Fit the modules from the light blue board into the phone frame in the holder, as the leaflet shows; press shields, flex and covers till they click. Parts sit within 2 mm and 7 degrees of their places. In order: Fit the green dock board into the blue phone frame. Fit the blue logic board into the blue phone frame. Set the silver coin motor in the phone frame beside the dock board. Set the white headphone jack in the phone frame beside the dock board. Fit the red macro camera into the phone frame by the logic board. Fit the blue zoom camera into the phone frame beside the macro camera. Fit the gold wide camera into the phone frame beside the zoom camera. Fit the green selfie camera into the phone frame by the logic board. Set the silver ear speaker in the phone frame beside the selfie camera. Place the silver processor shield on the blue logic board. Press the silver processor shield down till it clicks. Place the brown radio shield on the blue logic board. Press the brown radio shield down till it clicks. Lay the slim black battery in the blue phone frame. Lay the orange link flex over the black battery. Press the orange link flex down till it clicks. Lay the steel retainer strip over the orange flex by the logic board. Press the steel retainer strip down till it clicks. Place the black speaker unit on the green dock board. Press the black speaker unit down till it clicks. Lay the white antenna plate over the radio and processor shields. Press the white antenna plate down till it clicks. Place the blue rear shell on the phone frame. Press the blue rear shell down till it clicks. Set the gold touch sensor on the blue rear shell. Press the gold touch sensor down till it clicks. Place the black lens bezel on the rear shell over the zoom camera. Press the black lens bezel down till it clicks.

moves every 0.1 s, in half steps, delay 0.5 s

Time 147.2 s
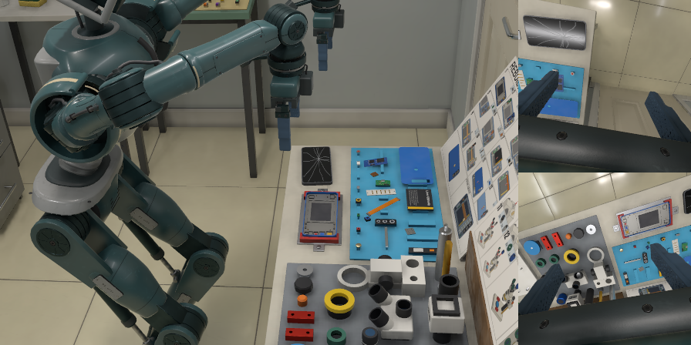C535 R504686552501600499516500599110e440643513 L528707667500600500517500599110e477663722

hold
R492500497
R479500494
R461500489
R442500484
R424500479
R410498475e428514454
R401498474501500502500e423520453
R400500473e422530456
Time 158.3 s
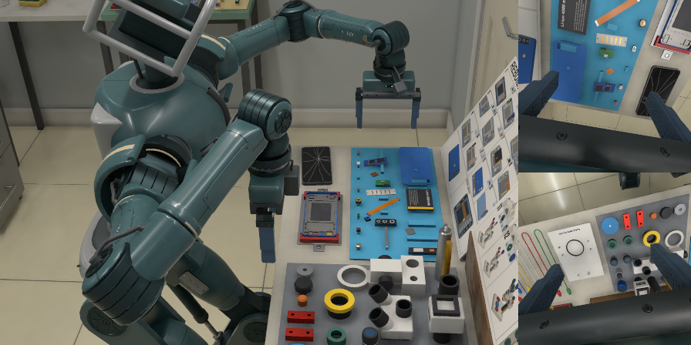C535 R495686476501600499510501599110e447663426 L559723611500600500401500511110e511681668

L498596494494500500460
L499592496494500500460
L497578497496500501460
L499556498497500500461
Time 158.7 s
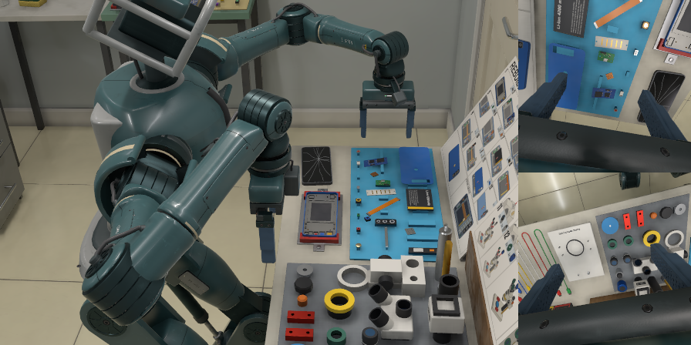C535 R495686475501600499510501599110e447663426 L559731611500600498401500510086e510683668

L499536498
L499518498
hold
hold
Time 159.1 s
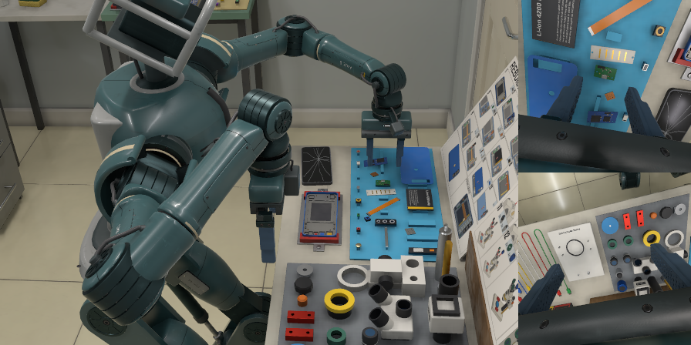C535 R495686476501600499510501599110e447663426 L559753609499600494401500510046e509693669

hold
hold
L501508502
L501514502499500498500
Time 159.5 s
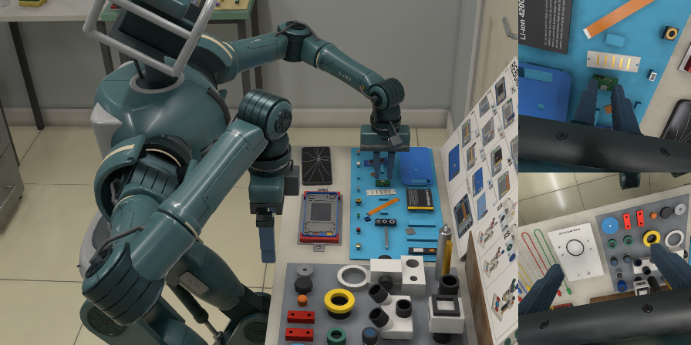C535 R495686475501600499510501599110e447663426 L559758609500600494401500510016e509695669

L500514500
L500512500
L500508500498500501500
L500506500
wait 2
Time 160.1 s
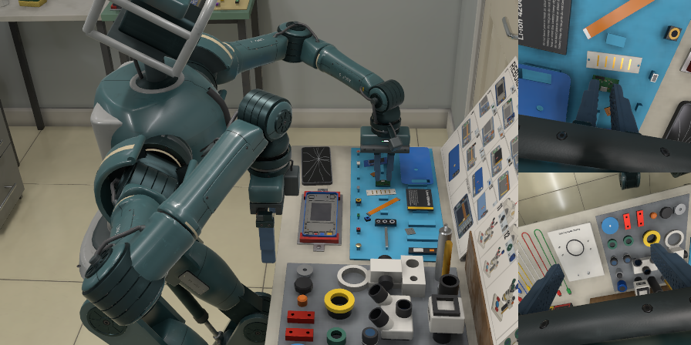C535 R495686475501600499510501599110e447663426 L559760609500600493401501510016e508695669

L500502500500500500497
hold
L500502500500500500497
hold
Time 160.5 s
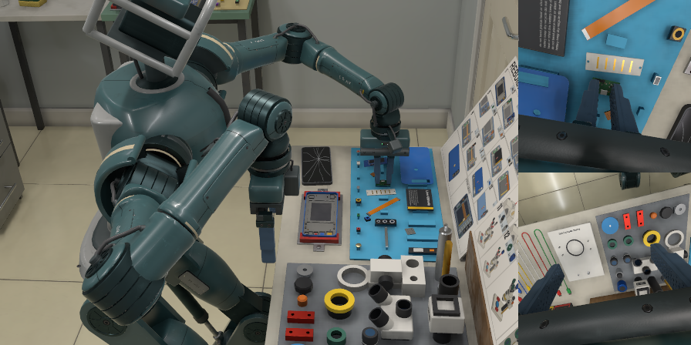C535 R495686475501600499510501599110e447663426 L559761609500600492401501510016e508696669

L500502500500500500497
hold
hold
hold
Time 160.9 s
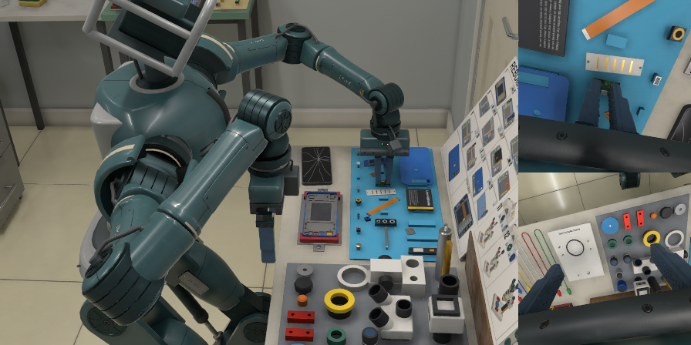C535 R495686475501600499510501599110e447663426 L559761609500600493401501510010e508696669

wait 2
L500494500
L498484501
L490478498
L478480493
L461484486
L447488482
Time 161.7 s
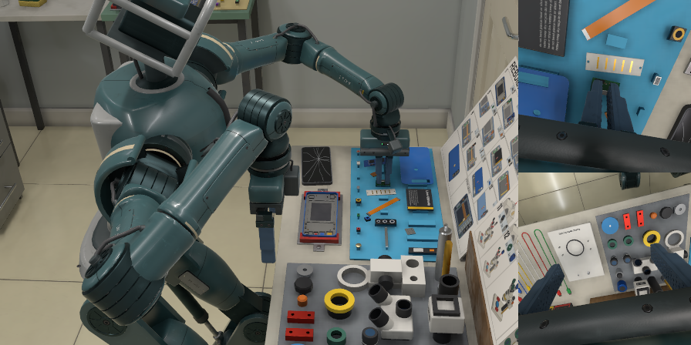C535 R495686475501600499510501599110e447663426 L559761609500600493401501510008e508696669

L431494478e485492516
L420498474e485492516
L416500472
L420502474
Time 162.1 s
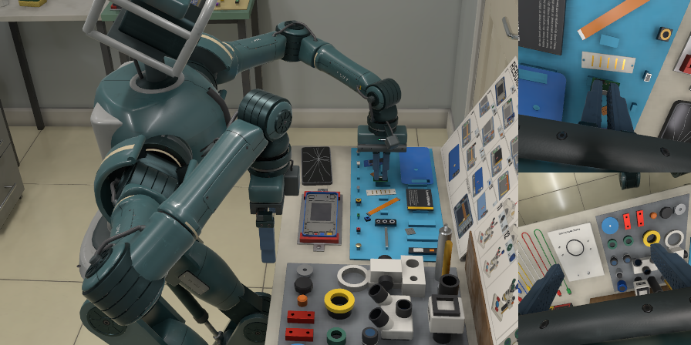C535 R495686475501600499510501599110e447663426 L555757608500600493401501510008e507694671

L428506478
L438508480
L454510484
L471510491
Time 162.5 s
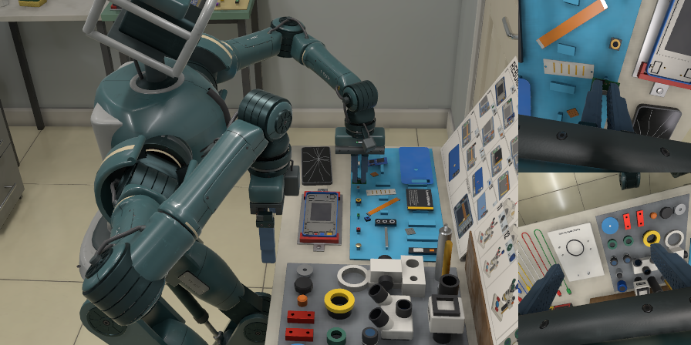C535 R495686475501600499510501599110e448663426 L539756603500600493401501510008e504693674

L486506496
L496502498
hold
hold
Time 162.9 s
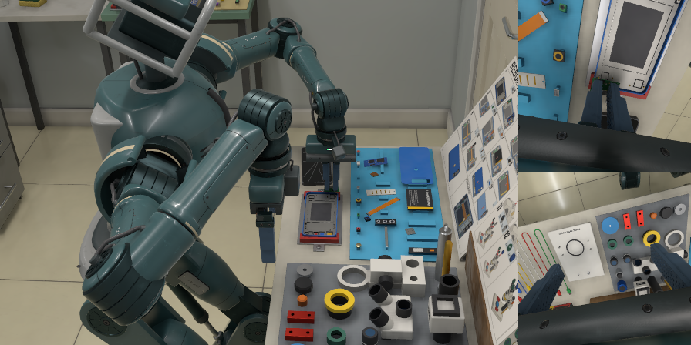C535 R495686475501600499510501599110e448663426 L525757599500600493401501510008e503695674

hold
L500504500
L500508500
L498510501
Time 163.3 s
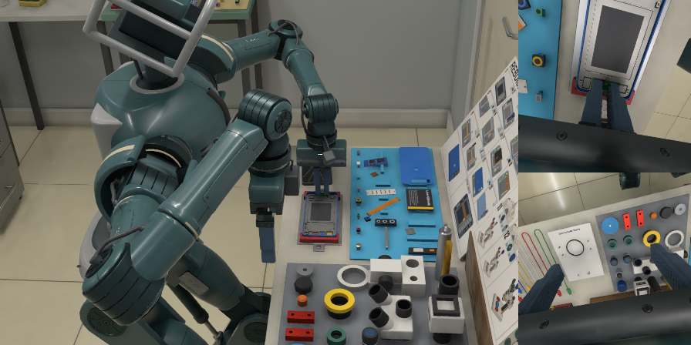C535 R495686475501600499510501599110e448663426 L521758597500600493401500510008e503696674

L498508501
L498506501
L500504500
hold
hold
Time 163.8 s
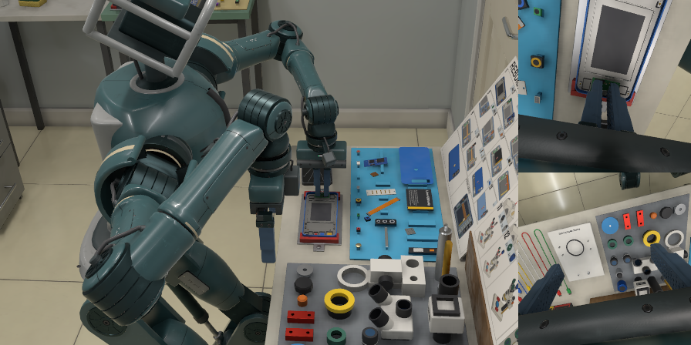C535 R495686475501600499510501599110e448663426 L521760597500600493401500510008e503696674

L500500500500500500505
hold
hold
hold
hold
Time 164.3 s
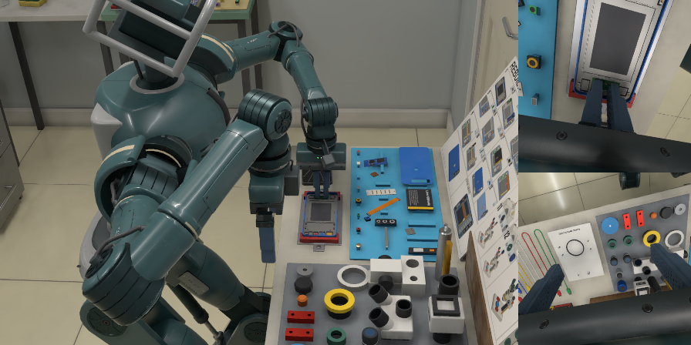C535 R495686475501600499510501599110e448663426 L521761597499600493401500510008e502697674

L500492500
L501486502500502500500
L508484506500508500500
L515484514503518500522
L525488526504530499500
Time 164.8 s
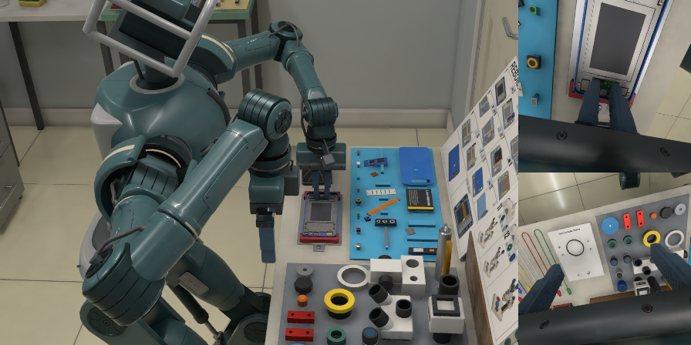C535 R495686475501600499510501599110e448663426 L521761597499600493401500510013e502697674

L534492534506542498500
L542496543507554496500
L549498550509562495500
L551498553508566493500
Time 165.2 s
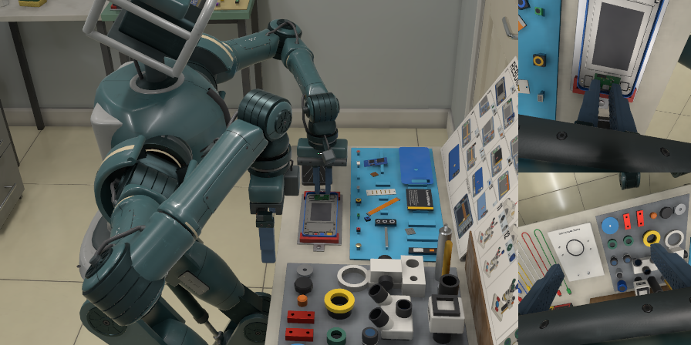C535 R495686475501600499510501599110e448663426 L522758598499600493401500515014e502696674

L552500551506568492500e485482513
L553500552506568492500
L553500552505566490500
L551502553503566492500
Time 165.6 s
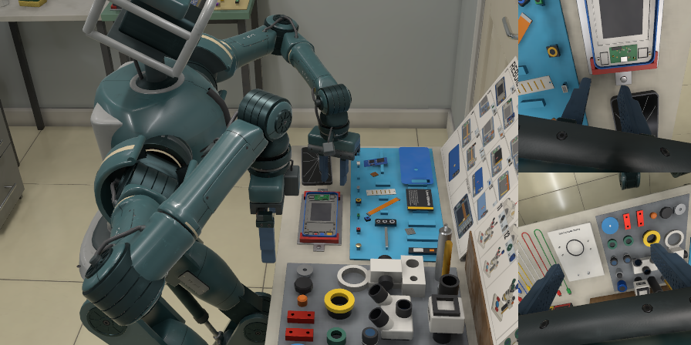C535 R495686475501600499510501599110e448663426 L530756607500600498412501548035e500693676

L550504552502566490500
L544506544501560492500
L537508537499550493500
L528510526500536494500
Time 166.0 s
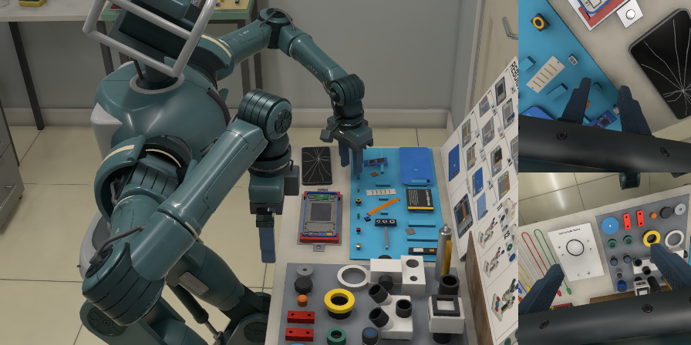C535 R495686475501600499510501599110e447663426 L542756618507600501447503585035e497690679

L518510518500524497500
L508506509
hold
L500500500
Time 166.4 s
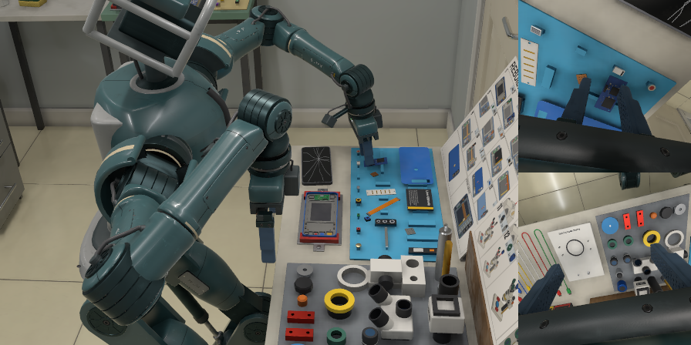C535 R495686476501600499510501599110e447663426 L552757629514599497491504600035e492689682

hold
hold
hold
L502508499502500499500
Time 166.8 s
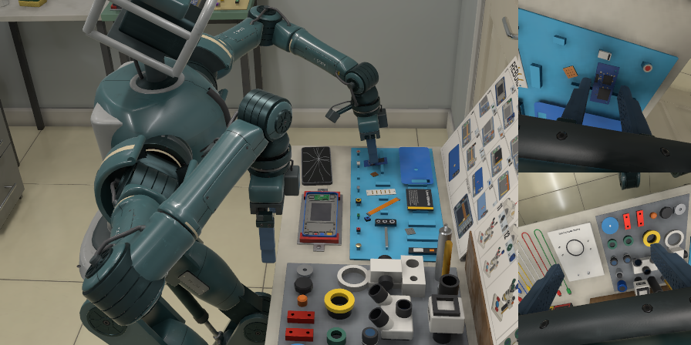C535 R495686475501600499510501599110e447663426 L556758632515599495506504600035e491689683

L502516499503502497500
L502518499504500499500
L502514499
L503510500
hold
L500502500
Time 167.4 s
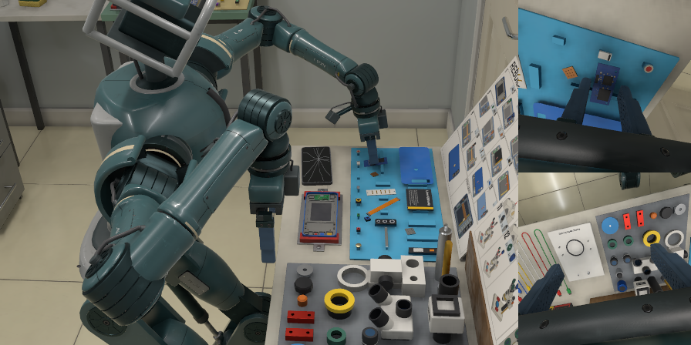C535 R495686475501600499510501599110e448663426 L556760632516599496506503600035e491690683

L500500500502500499497
L500500500
hold
L500500500498500501497
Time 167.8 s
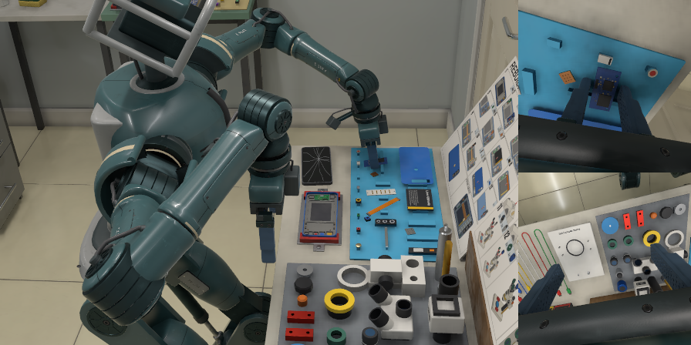C535 R495686475501600499510501599110e448663426 L557763632516599497506502600035e492691682

hold
L500500500500500500497
hold
hold
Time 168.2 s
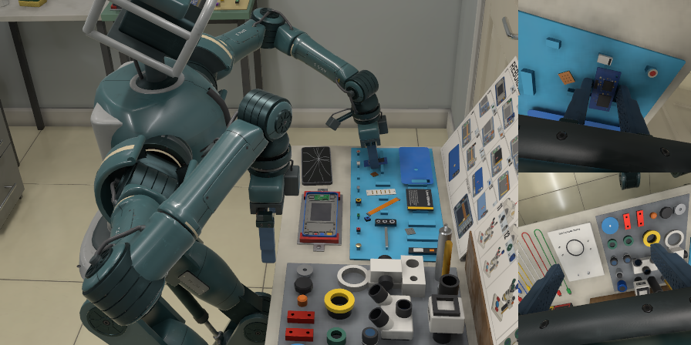C535 R495686475501600499510501599110e448663426 L557763632517599498506501600032e492691682

hold
hold
L500494500
L500490500
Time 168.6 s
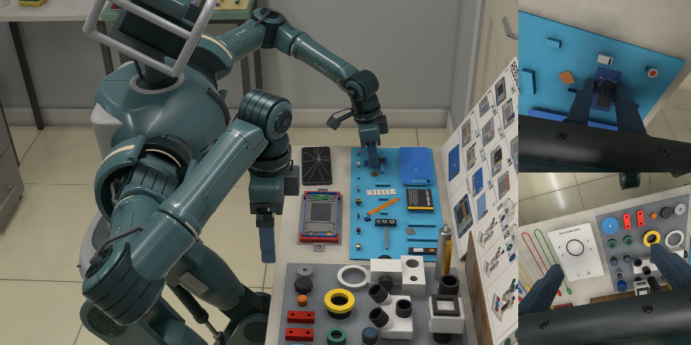C535 R495686475501600499510501599110e448663426 L557763632516599498506502600028e492691682

L500484500
L499482498
L496482493500492500500
L493484485500480500500
L488488476501466502500
L481490466500452503500
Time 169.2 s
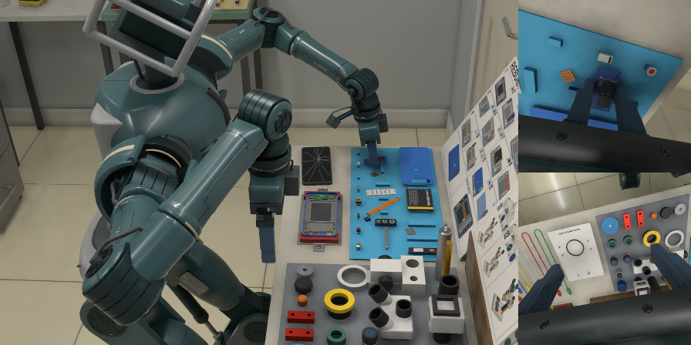C535 R495686475501600499510501599110e448663426 L556761632516599498506502600028e492690682

L475494458500440503500e528502481
L471498451500430503500e533500480
L470500450500426503500
L470500450497426503500
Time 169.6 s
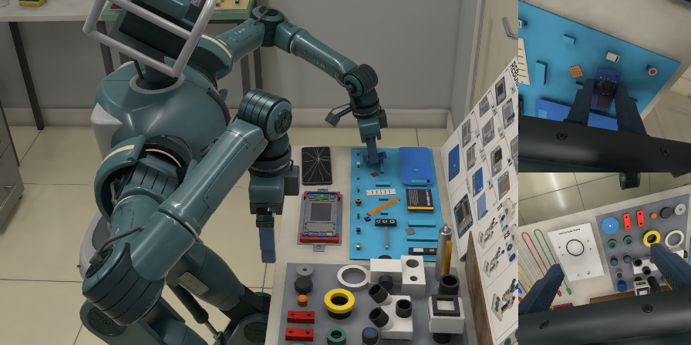C535 R495686475501600499510501599110e447663426 L555757630516599499495502600028e492690682

L470500450497426503500
L468500448497426503500
L470500447497426503500
L470500450496426501500
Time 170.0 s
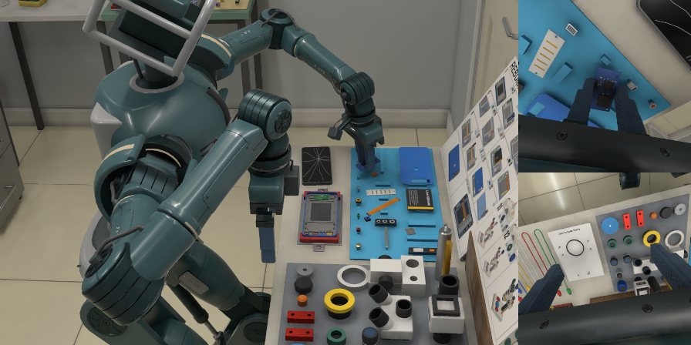C535 R495686475501600499510501599110e447663426 L549756620512599506450501587028e498690678

L470500450497426500500
L470500450497426500500
L470500450496426498500
L470500450496426498500e521510472
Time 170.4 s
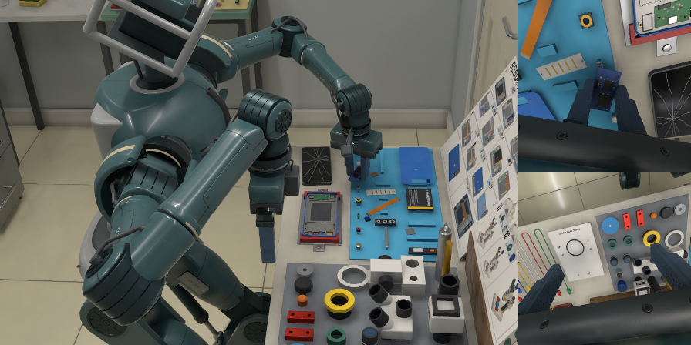C535 R495686475501600499510501599110e448663426 L543756609505599509412501547028e505693672

L470500450496426498500
L471500448495426497500
L470502450495426497500
L470500450495426497500
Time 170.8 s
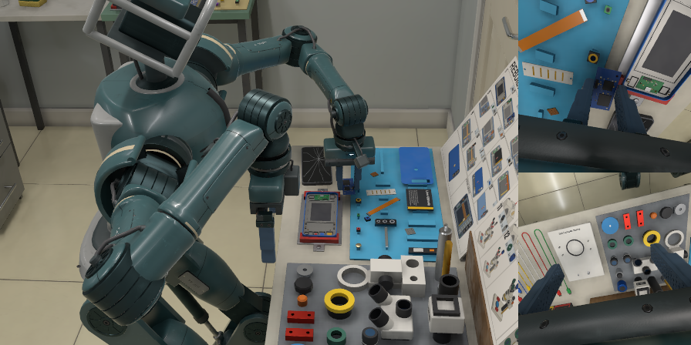C535 R495686475501600499510501599110e448663426 L535756596499600507401500486028e512697664

L468502448497426497500
L470504450497426497500
L474506454497434497500
L479508463499446496500
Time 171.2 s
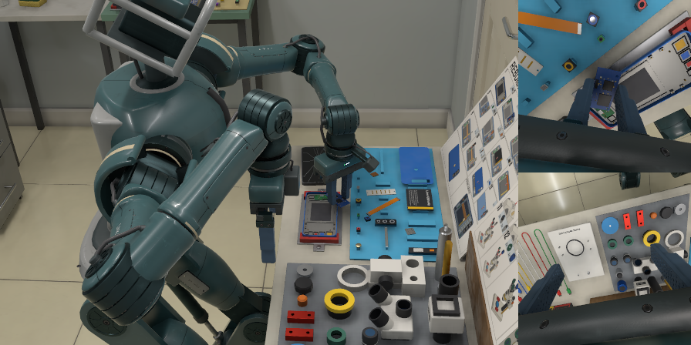C535 R495686475501600499510501599110e447663426 L528756585498600503424500435028e516701658

L485510473499460496500e508512475
L490508482499474498500
L495504491500486500500
L499502498500496500500
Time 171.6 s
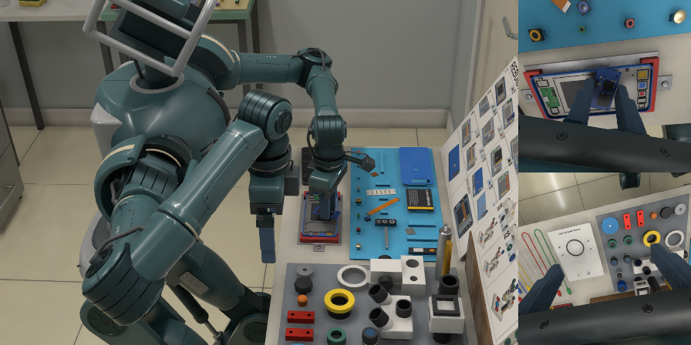C535 R495686475501600499510501599110e447663426 L522757575499600500463499407028e519705652

hold
hold
hold
L498504501
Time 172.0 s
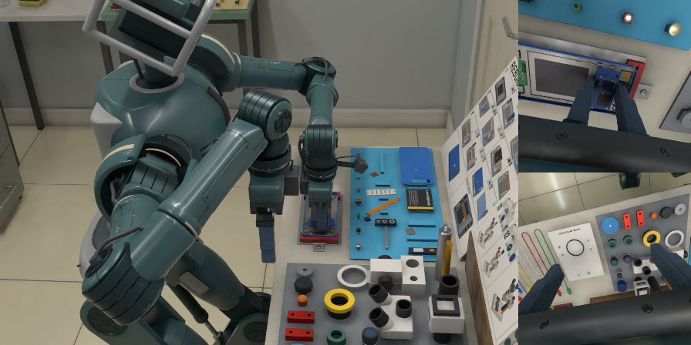C535 R495686475501600499510501599110e447662426 L519759570500600499488499401028e521708646

L498508501500500503500
L497508500501500504500
L498506501501498504500
L498504501
L500504500
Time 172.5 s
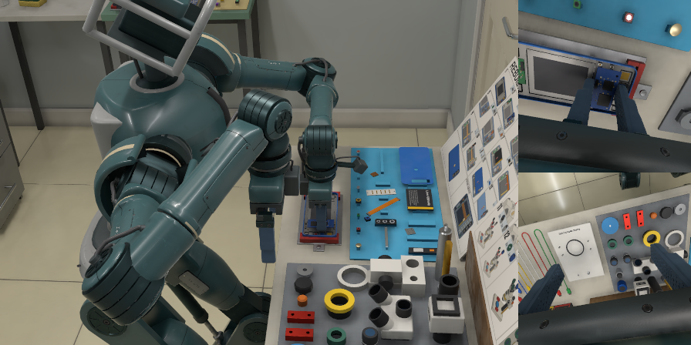C535 R495686475501600499510501599110e447663426 L519759570500600499489499401028e521709646

hold
hold
hold
L500500500500500500504
